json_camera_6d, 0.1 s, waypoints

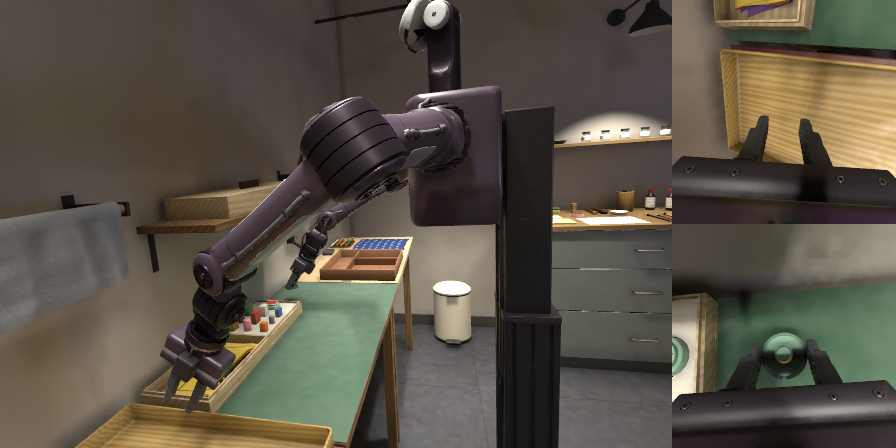R -169 226 1451, -48 83 29, 26 -18 95, 50. L -272 307 673, -41 87 28, 87 46 -16, 34. Base. Camera 519, -7 -98 -17
{"right": {"position": [-0.169, 0.226, 1.451], "rotation": [-0.838, -0.530, 0.132, 0.264, -0.181, 0.947], "gripper": 0.050}, "left": {"position": [-0.272, 0.307, 0.673], "rotation": [0.264, -0.177, 0.948, 0.873, 0.461, -0.157], "gripper": 0.034}, "base": [0.000, 0.000, 0.000]}

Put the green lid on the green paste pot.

{"right": {"position": [-0.197, 0.232, 1.386], "rotation": [-0.834, -0.535, 0.130, 0.264, -0.181, 0.947], "gripper": 0.044}, "left": {"position": [-0.272, 0.307, 0.673], "rotation": [0.264, -0.177, 0.948, 0.873, 0.461, -0.157], "gripper": 0.034}, "base": [0.000, -0.001, 0.000]}
